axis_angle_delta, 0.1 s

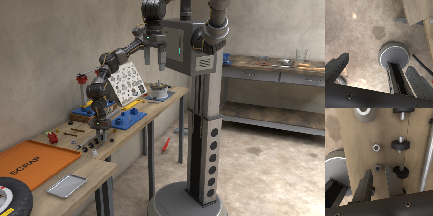R 546 -82 38, 0 0 -100, 74 -67 0, 25. L 448 374 541, 0 0 -100, 0 -100 0, 110. Base. Camera 992 1381 785, -47 -81 -35, -87 50 0

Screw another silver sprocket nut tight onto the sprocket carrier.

right position: -0.1 0.1 -0.6; rotation: 0.24 -0.79 -0.57 0.1
left position: 0.0 0.0 0.0
base: 0.0 0.0 0.0
